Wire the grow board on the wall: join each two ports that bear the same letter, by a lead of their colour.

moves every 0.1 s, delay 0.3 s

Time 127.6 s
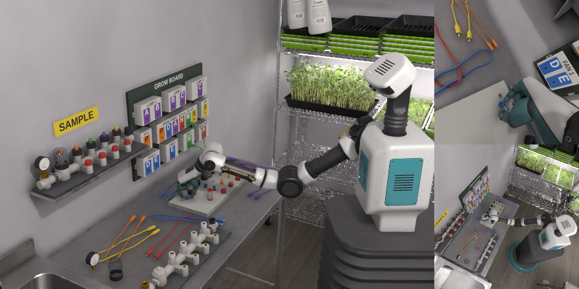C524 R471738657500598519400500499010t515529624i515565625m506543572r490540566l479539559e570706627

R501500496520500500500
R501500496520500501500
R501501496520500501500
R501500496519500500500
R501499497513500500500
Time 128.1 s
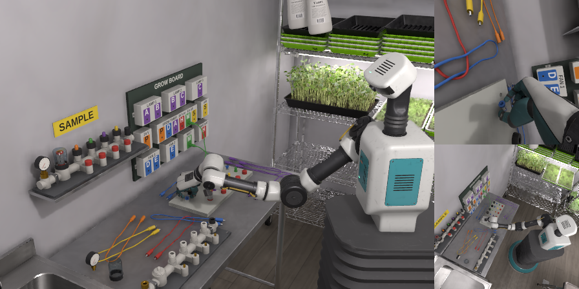C524 R471738656499585552400500499011t515529625i515565625m506543574r490540566l479539559e571710616

R501499499
hold
hold
R501499499
R501500499t500506500i501495500
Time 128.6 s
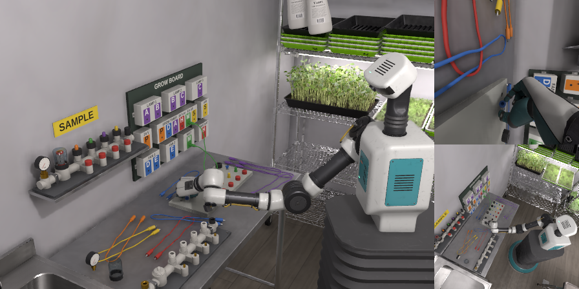C524 R471738656499569572400500499011t515529625i515565625m506543574r490540566l479539559e573712611

hold
Ri500495500
Rt500505500i500495500
Rt500505500i500495500
Rt500505500i500495500
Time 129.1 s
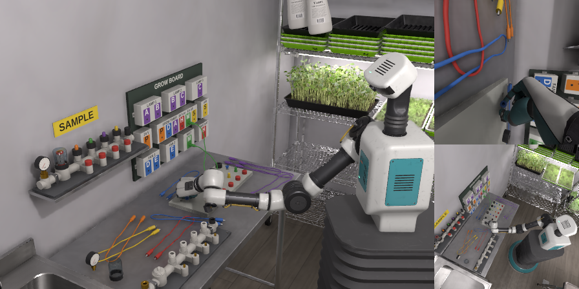C524 R471738656499569572400500498004t515533625i516561625m506543574r490540566l479539559e573712611

Rt501504499i501496499
Rt501508497i501492497m500500497r500500498l500501498
Rr500500497l501500497
Rt501508498i502492498m500500497l501501497
Rt501506499i501494499m500500497r500500497l501501498
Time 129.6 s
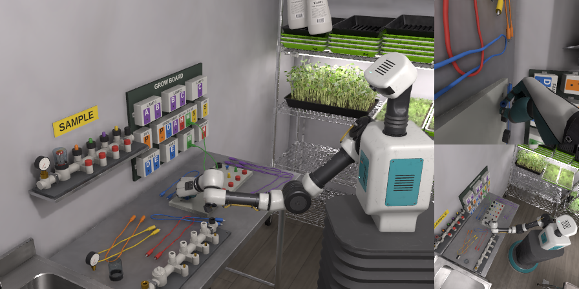C524 R471738656499569572400500498000t515536625i516558626m506543574r490540566l479539559e573712611

Rm500500497l500501498
Rr499501498
R501498499i501494498
R501494499
R501488499
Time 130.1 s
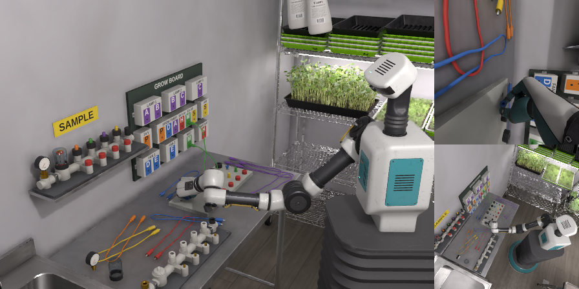C524 R471738656499569572400500499000t515536625i516558626m507544569r490541561l479540555e573712611

R501480499
R501476499
R501479499
R501484499
R501490499
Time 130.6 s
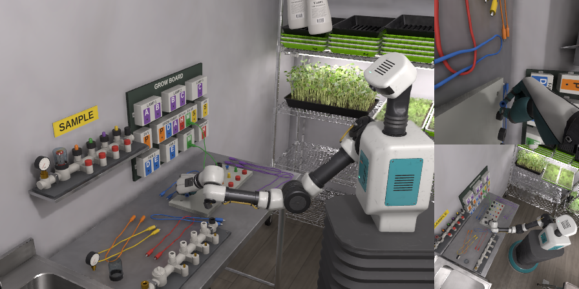C524 R471734656499569572400500498000t515536625i516558626m507544568r490541561l479540555e573711611

hold
hold
R502495501498503502500
R503491502496506504500
R505484505492511507500
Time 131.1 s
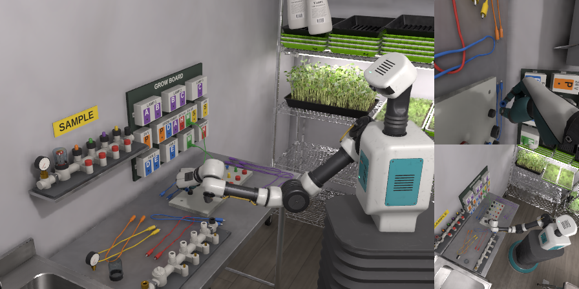C524 R471729656499570572400500498000t515536625i516558626m507544568r490541561l479540555e572710611

R507480506488515510500
R508476508486519513500
R509475510486520514500
R510476516486521514500
R511479521485521514500
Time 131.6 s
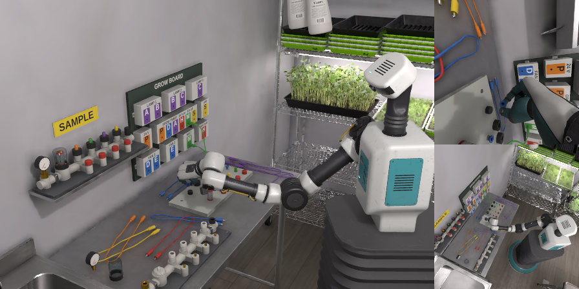C524 R473723658502579561402489517000t515536625i516558626m507544568r490541561l479540555e571709612

R513481528486521515500
R514482533486520515500
R516482539487520515500
R518482542487521515500
R520483542488520515500
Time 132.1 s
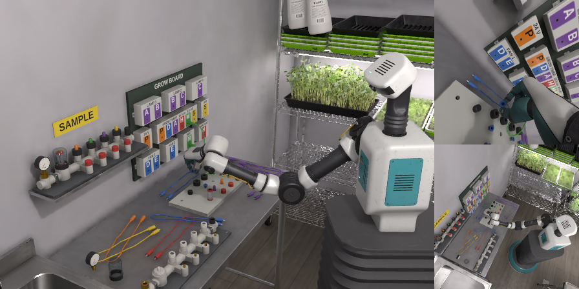C524 R478713668498592538421475556000t515536625i516558626m507544568r490541561l479540555e569707620

R521484541488520516500
R522488534489520517500
R522493524489520517500
R523500513489521517500
R523505504489521518500
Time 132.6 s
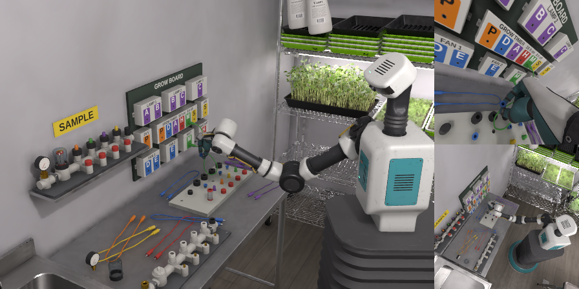C524 R487705689481596519455474585000t515536625i516558626m507544568r490541561l479540555e574706638

R523513494490520518500
R523519487490520518500
R524524484490520518500
R522527486491519517500
R513533495493515513500
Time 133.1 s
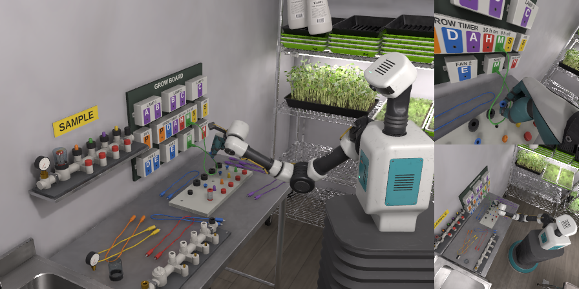C524 R498709693457589512496484599000t515536625i516558626m507544568r490541561l479540555e585711647

R503538504495510509500
R495537508498505504500
R491531508
R489518507500500500500
R490507506
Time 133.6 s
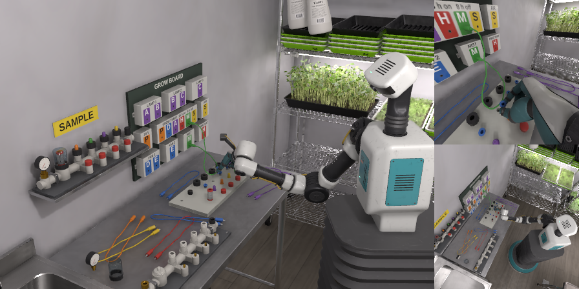C524 R503726691440579515524500597000t515536625i516558626m507544568r490541561l479540555e598720644

hold
R499498500
hold
hold
R500499500
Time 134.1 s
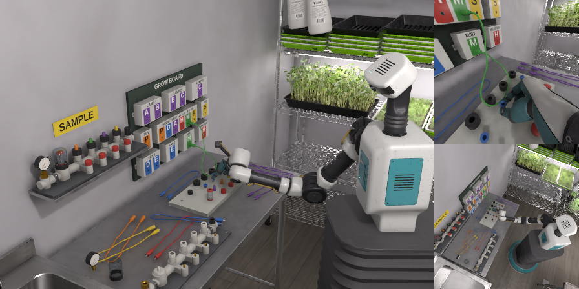C524 R499733694440579515525500597000t515536625i516558626m507544568r490541561l479540555e596720642

R500500500
R500500500
hold
R500499499
R501499498
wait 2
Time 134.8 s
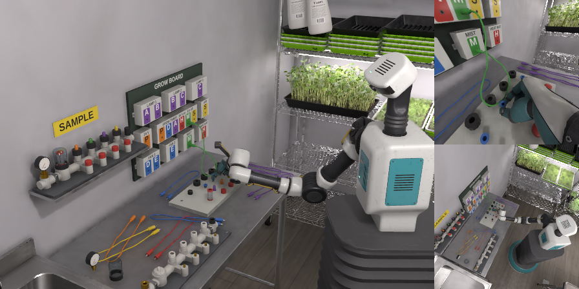C524 R498734694441579515525500597000t515536625i516558626m507544568r490541561l479540555e596720642

R502498499
hold
R501499500
hold
R500498500
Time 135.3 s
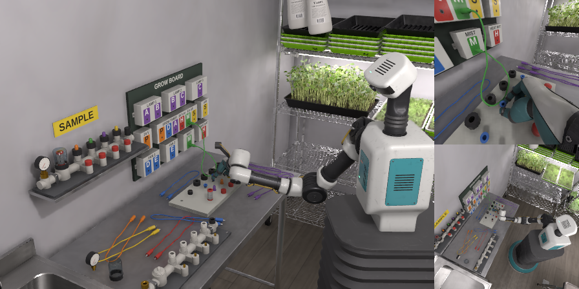C524 R499734694440579515525500597000t515536625i516558626m507544568r490541561l479540555e596720642

R500498499
R500500499
R501502498
R501502498
R501503499
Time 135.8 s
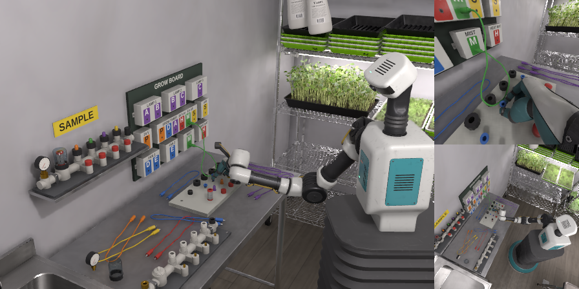C524 R498735694441579515525500597000t515536625i516558626m507544568r490541561l479540555e596720642

R501502499
hold
hold
R502500499t499505498i500495498l500500501
Rt499499499i500501499m500500502r500500502l500500502
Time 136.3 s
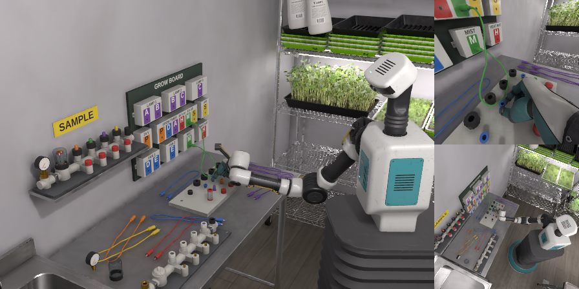C524 R498736694440579516525500597000t516536625i516558626m507544568r490541561l479540555e596720642

Rt499492500i499508500m500500505r500499505l500499504
R501499499t499490500i499510500m500500505
R499497500t499491500i499509500l501499503
R497496501i500504500m500500502r500500501
R497494501
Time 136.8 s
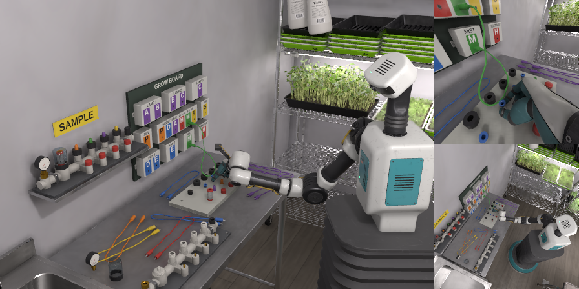C524 R499737694440579515525500597006t515532625i516562625m507544572r490540564l478540558e596720642

R498491500
R502490499
R506490496
R509484493
R511476491
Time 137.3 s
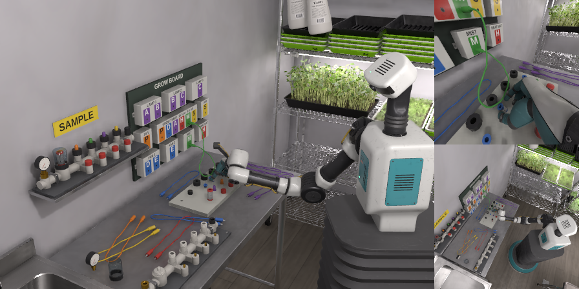C524 R497735695441579515525500597015t515525625i515568625m507544575r490540566l479539560e595719642

R514473488
R516476486
R515482487
R512486490
R507492494
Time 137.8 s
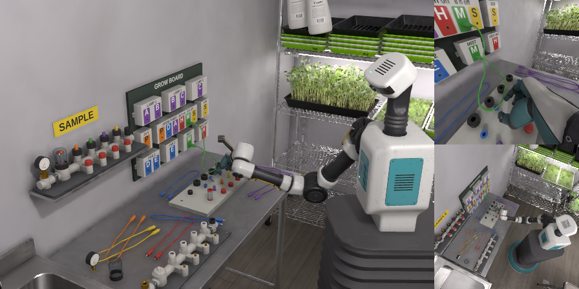C524 R502725691440579515525500597015t515525625i515568626m507544575r490540566l479539560e597720643

hold
hold
hold
hold
hold
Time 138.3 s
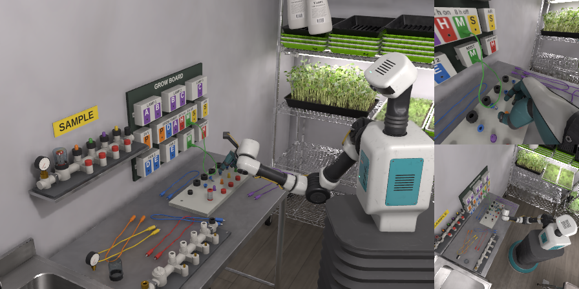C524 R506721688440579515525500597015t515525625i515568626m507544575r490540566l479539560e599721643

hold
hold
hold
hold
hold
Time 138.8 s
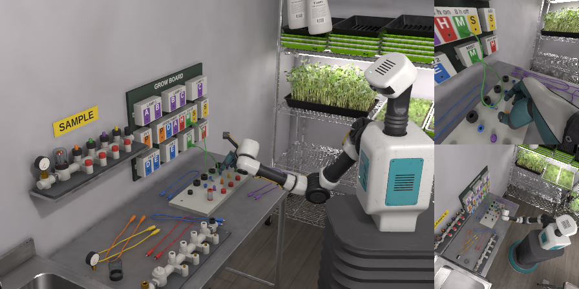C524 R506721688440579515525500597015t515525625i515568626m507544575r490540566l479539560e599721643

hold
hold
hold
hold
hold
hold
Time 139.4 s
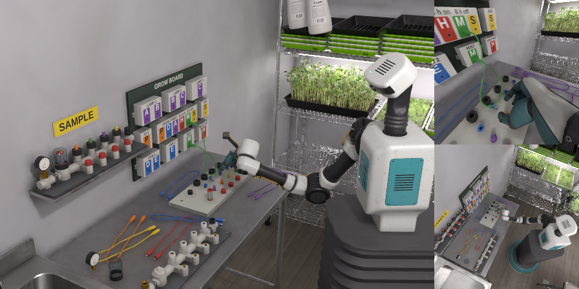C524 R506721688440579515525500597015t515525625i515568626m507544575r490540566l479539560e599721643

R500500500500500499500t501501500i500499500
R499503502499500498500
R497509505499500496500t500501500
R496513508499500494500t500501500
R495517509498500493500
R494518508498500493500
R492519506499500495500
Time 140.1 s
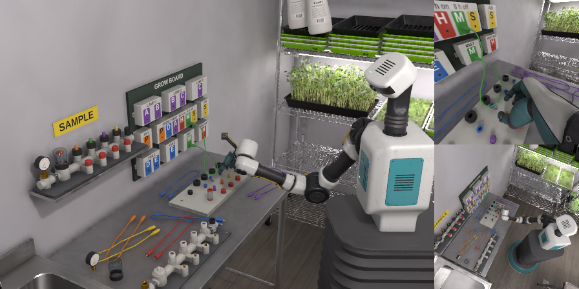C524 R506723689443581515525500597014t515526625i515567626m507544575r490540566l479539560e598720643

R490518504
R487513504500500499500
R484506504
R487502502
R492500501
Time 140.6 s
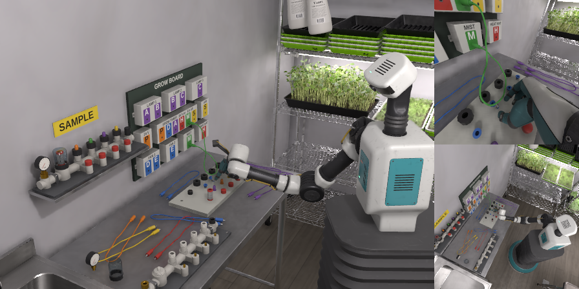C524 R502734693451586512525500597014t515527625i515567626m507544575r490540566l479539560e593718642

R497498500
hold
hold
R500498499t500501500i500499500
R499499499t500505499i500495499m500500498r500500499l500500499
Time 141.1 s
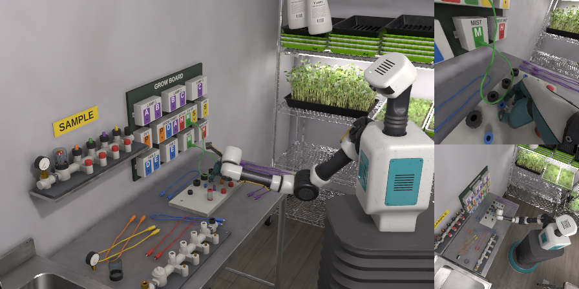C524 R496737695452587512525500597014t515527625i515567626m507544575r490540566l479539560e588716640

R499498499t500501500i500499500m499500500r500500501l501500500
Rl501500500
Rm500500501r500500501l500500501
Rt500504500i500496500
Rt500505500i500495500
Rt500505500i500495500
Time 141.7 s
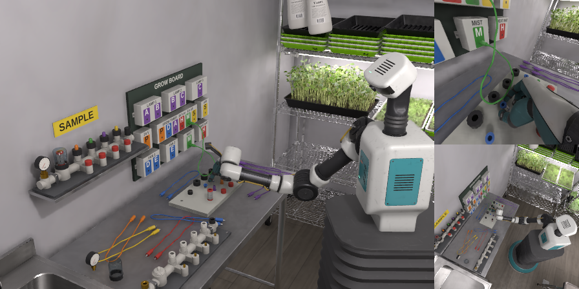C524 R495737694452587512525500597011t515529624i516565625m506544574r490540566l479539560e587716640

Rt500505500i500495500
Rt500504500i501495500
Rt500501499i500498499
Rt500506498i501493498m500500498r500500498l500500498
Rm500500497r500500497l501500497
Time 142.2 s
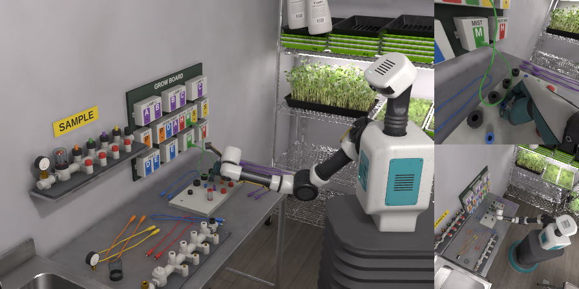C524 R495737694452587512525500597003t515534625i516560626m506544574r490540567l478539560e587716640

Rm500500497r500500497
Rm500500497r500500497l501500498
Rm500500497l500501498
Rr500501498
hold
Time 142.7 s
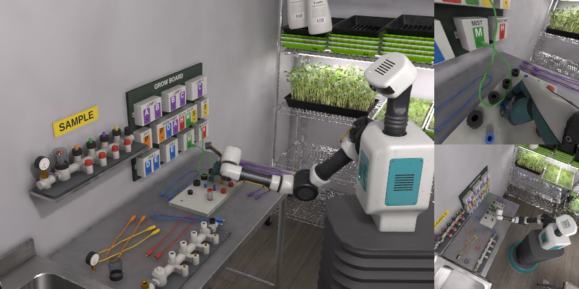C524 R495737695452587512525500597001t514535624i516558626m507544571r490540564l479539557e587716640

R501498499500500501500
R502498499500500503500
R503498499500500505500
R505499499500500508500
R506499499499500510500
R506500499499500512500
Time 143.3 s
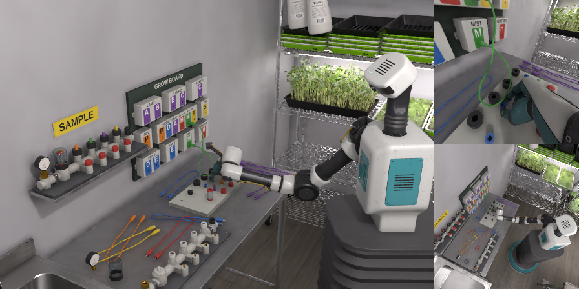C524 R495737695449585512524500597001t514535624i516558626m507544569r490541561l479540556e588716640

R506500499499500513500
R506501499500500512500
R505500499500500510500
R503499499500500507500
R502498499500500505500
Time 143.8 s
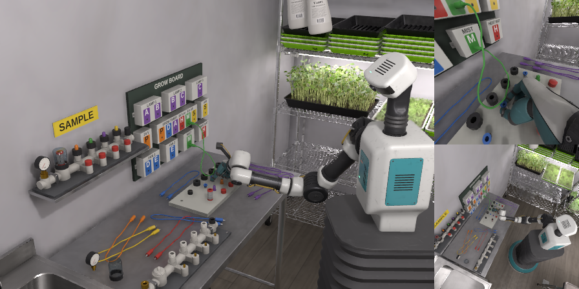C524 R497737695434574511524506597000t514536624i516558626m507544569r490541561l479540556e597720643

hold
hold
R501498499
hold
hold
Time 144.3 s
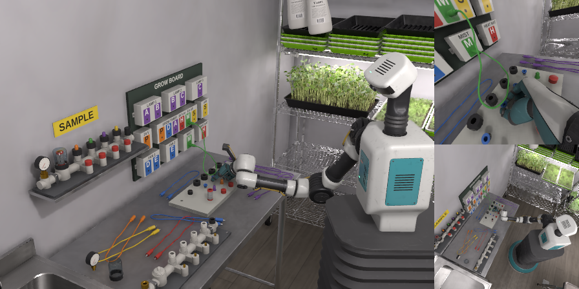C524 R498737695427568511523509597000t514536624i516558626m507544569r490541561l479540556e603721645

R501499499
R500500499
R500500499
R500500499
hold
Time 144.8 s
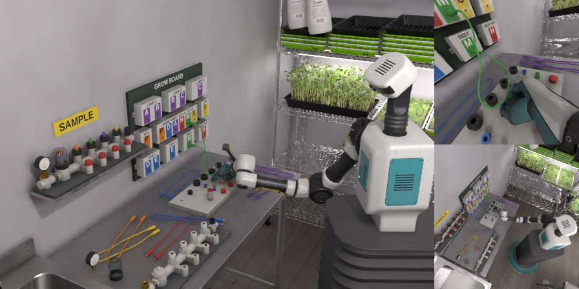C524 R498738695427568511523509597000t514536624i516558626m507544569r490541561l479540556e603721645

hold
hold
Rt501503499i501497499
Rt500501500i500499500
Rt500499500i500501500
Rt500496500i499503500
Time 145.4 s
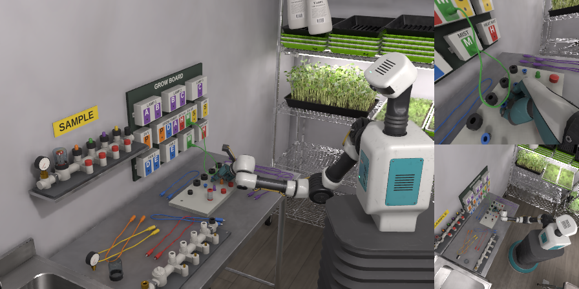C524 R498738695427568511523509597000t514536624i516558626m507544569r490541561l479540556e603722644

Rt500494500i499506500
Rt501493500i499509500m500500502r500500502l500500502
Ri499509499
Ri499508499m500500502r500500502
Rm500500502r500500502l500500502
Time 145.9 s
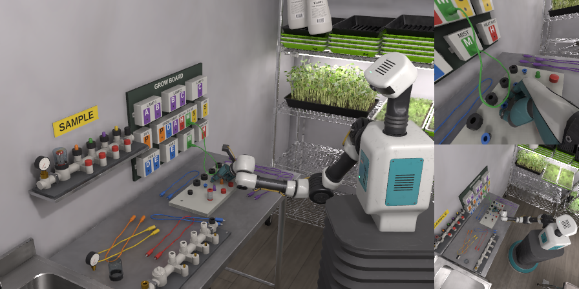C524 R498738695427568511523509597006t514531624i516561625m507544569r490541561l479540556e603722644

Rm500500502r500500502
R502498499i499502501m500500502
R504497499m500500502r500499501l501499501
R507496498i499500501
R511492497
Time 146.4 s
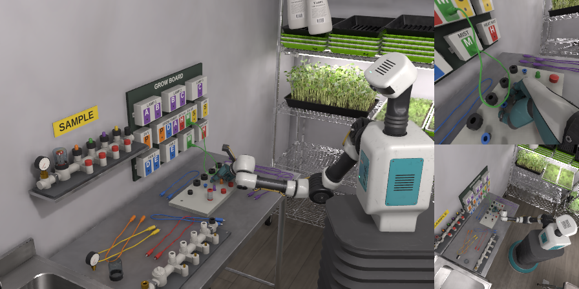C524 R498738695427568511523509597014t515527624i515569624m507544572r490541565l478540559e603722644

R514487496i500497500
R513481495i501497500
R511478495i501497500
R508477497
R507480498i500499500
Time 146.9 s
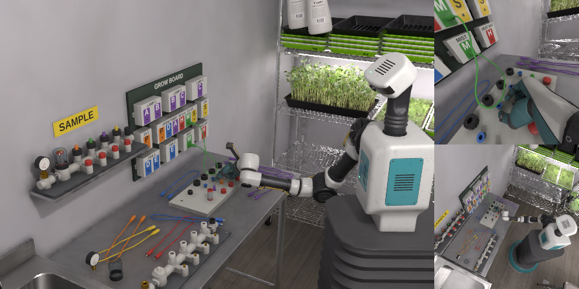C524 R502735694427568511523509597014t515527624i515569625m507544574r490540566l479539560e607722647

R505485498
R503490498
hold
hold
R501498499
